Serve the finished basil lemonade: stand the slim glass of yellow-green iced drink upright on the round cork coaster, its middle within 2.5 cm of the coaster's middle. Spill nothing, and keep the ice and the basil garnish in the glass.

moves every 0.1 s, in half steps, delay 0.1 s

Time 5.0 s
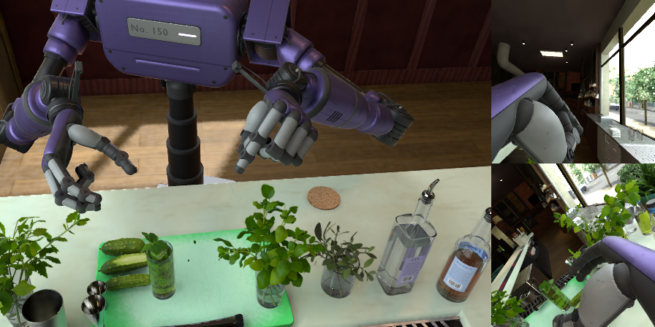C540 R426695462582535454450505414100t526519718i541645719m511645719r483570616l463569604e313748588 L502661441450546427465567566000t537424641i531419717m511424630r483430616l461432604e624712567

R530512467502514507500e508450463 L426526476497520472500
R530512467502514507500e510446463 L426526476497520472500
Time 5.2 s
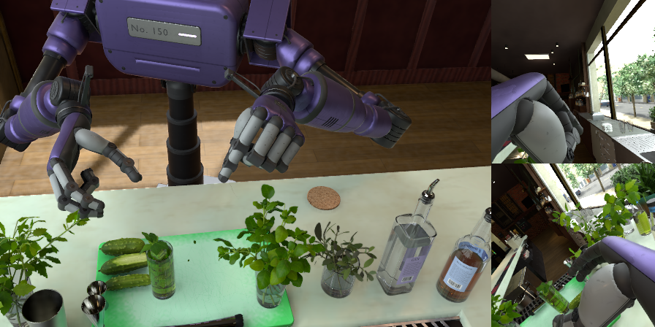C540 R429697458578537450445504417100t526519718i541645719m511645719r483570616l463569604e314743584 L494665438450552430478570568000t537424641i531419717m511424630r483430616l461432604e621711563

R531512469502514507500e506434462 L428528476497520474500
R531512469502512507500e493410457 L428528476497520474500
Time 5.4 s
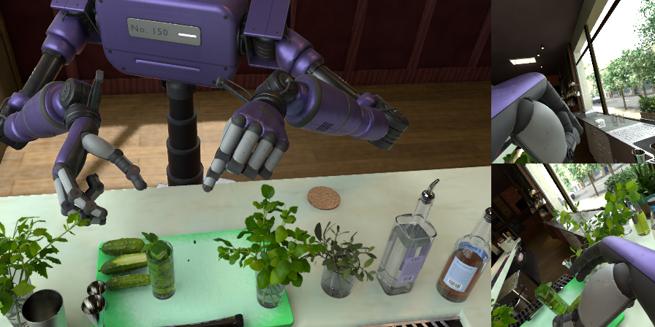C540 R432699454575539446441503420100t526519718i541645719m511645719r483570616l463569604e315738581 L486668435452558434492572569000t537424641i531419717m511424630r483430616l461432604e618709558

R529514469504512507500e490390454 L428530476497520474500
R525516468504514507500e500390456 L427532478497520474500
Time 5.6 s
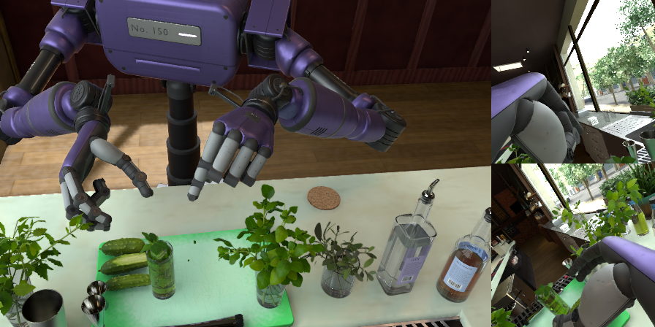C540 R436700450571540443436502423100t526519718i541645719m511645719r483570616l463569604e314729576 L478673432454563437505573569000t537424641i531419717m511424630r483430616l461432604e614707554

R527514470504512507500e517402461 L429532479497518474500
R528516474506512508500e528420466 L433532480496518476500
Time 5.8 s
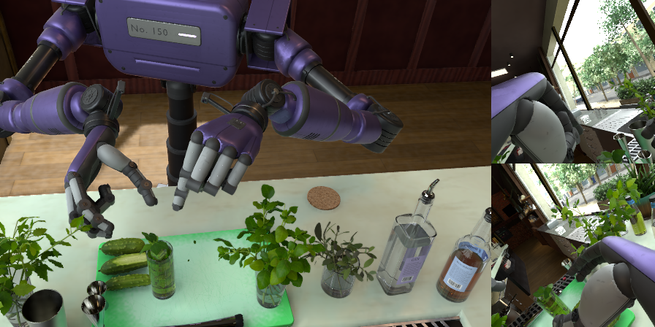C540 R438702446567541439432502426100t526519718i542644720m511645719r483570616l463569604e314717572 L470677429457568440518571568000t537424641i531419717m511424630r483430616l461432604e610705549

R523514475506512508500e537436471 L439530481496518478500
R520514481504508507500e537454477 L450528484497514482500
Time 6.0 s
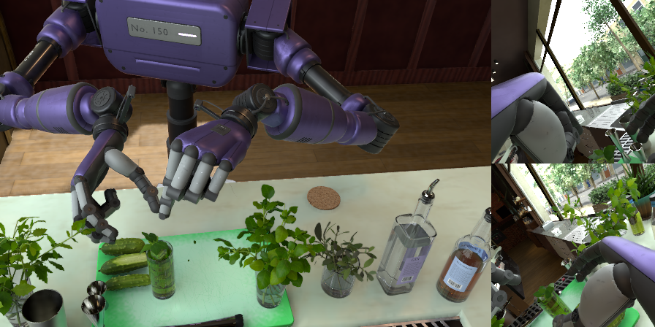C540 R441704442563544436429501430099t526519718i542644720m511645719r483570616l463569604e317709568 L463682427461572442530569566000t537424641i531419717m511424630r483430616l461432604e605702545

R516510488503506505500e531470484 L463518490497510489500
R510504494503504503500i500501500e520474489 L478508498498506493500
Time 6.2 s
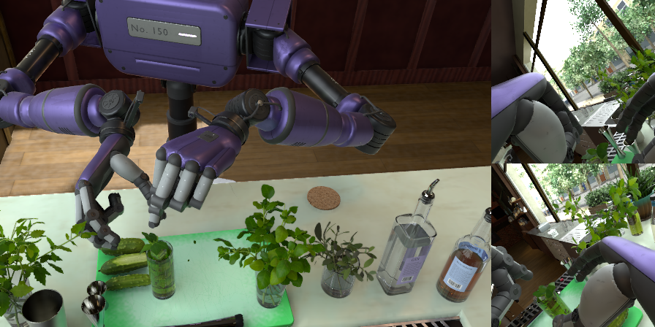C540 R443706440560545435427500432100t526519718i541644719m511645719r483570616l463569604e321703565 L458685425463574444538567564000t537424641i531419717m511424630r483430616l461432604e601700542

R506498500e510474492 L489502501
Re505482495 L495496503
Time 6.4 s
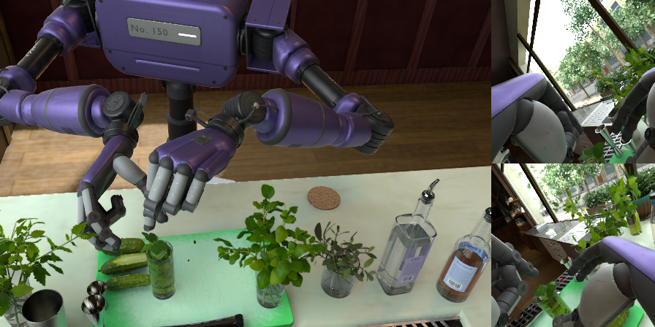C540 R444706439559546434425500433100t526519718i541645719m511645719r483570616l463569604e322700564 L457686424464575444541566563000t537424641i531419717m511424630r483430616l461432604e599699540

hold
hold
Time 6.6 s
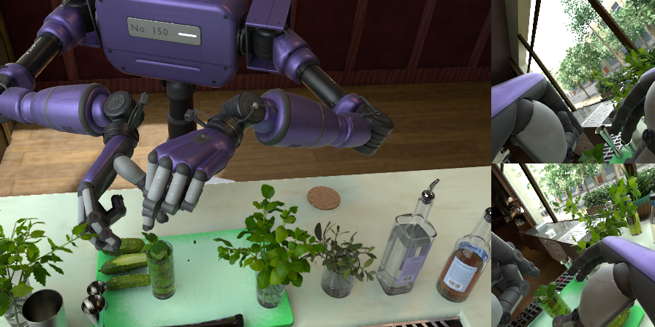C540 R444706439559546434425500433100t526519718i541645720m511645719r483570616l463569604e322697564 L456686424464575444541567563000t537424641i531419717m511424630r483430616l461432604e599699540

hold
hold
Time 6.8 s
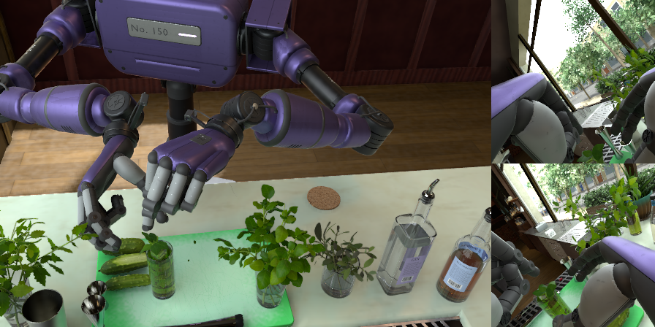C540 R444707439559547434426500433100t526519718i541645720m511645719r483570616l463569604e322697564 L456686424464574444540567563000t537424641i531419717m511424630r483430616l461432604e599700540

hold
hold
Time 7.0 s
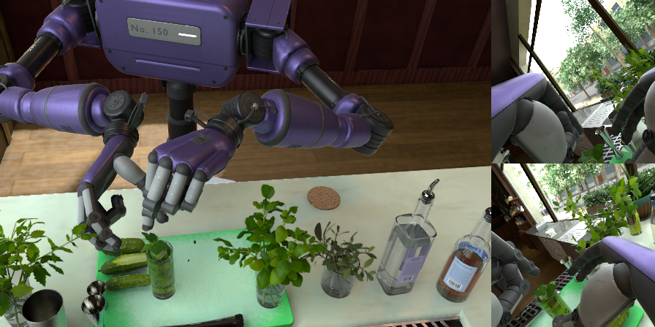C540 R444707439559547434426500433100t526519718i541645720m511645719r483570616l463569604e322697564 L456686424464574444540567562000t537424641i531419717m511424630r483430616l461432604e599700540

R500498506 L500496506
hold
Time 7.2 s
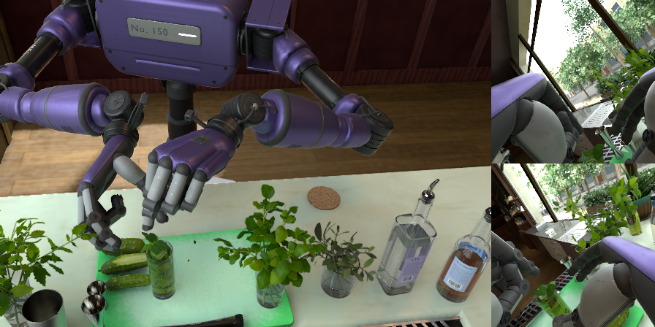C540 R444707439559547434426500433100t526519718i541645720m511645719r483570616l463569604e322697564 L456686424464574444540567562000t537424641i531419717m511424630r483430616l461432604e599700540

R501496504
hold
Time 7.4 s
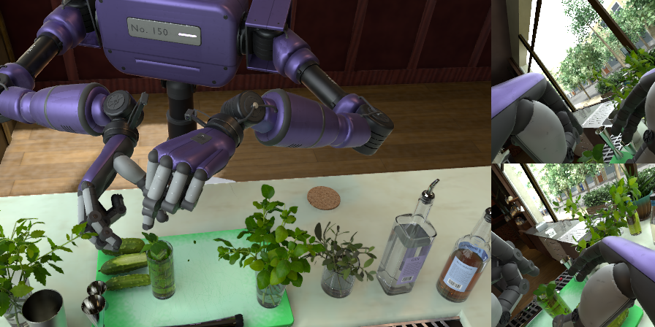C540 R444706439559547434426500433100t526519718i541645720m511645719r483570616l463569604e322697564 L456686425464574444540567562000t537424641i531419717m511424630r483430616l461432604e599700540

hold
hold
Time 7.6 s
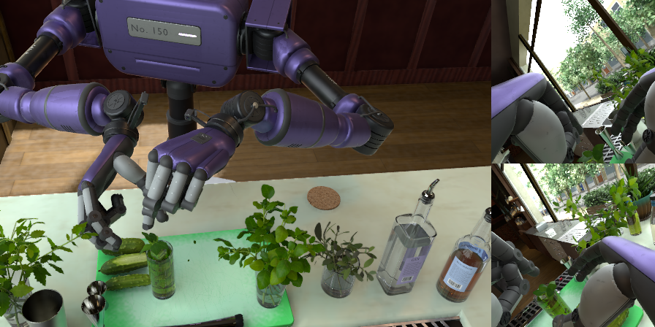C540 R444706439559547434426500433100t526519718i541645720m511645719r483570616l463569604e322697564 L456686425464574444540567563000t537424641i531419717m511424630r483430616l461432604e599700540

hold
R503500503t500505500i500495500m500495500e509496496
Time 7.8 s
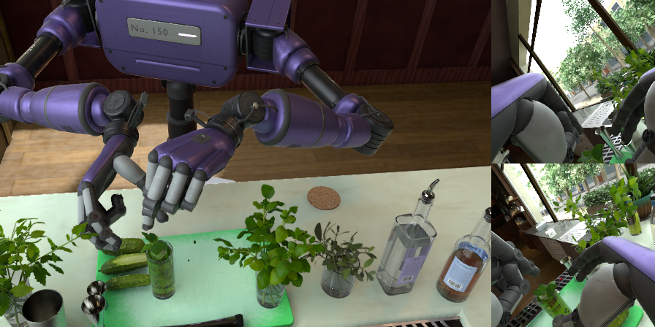C540 R444706439559547434426500433100t526519718i541645720m511645719r483570616l463569604e322697564 L456686425464574444540567562000t537424641i531419717m511424630r483430616l461432604e599700540

R507502498t500512500i500488500m500488500e507484496 L501502502
R513506489t500512500i500488500m500488500e512474493 L500508500
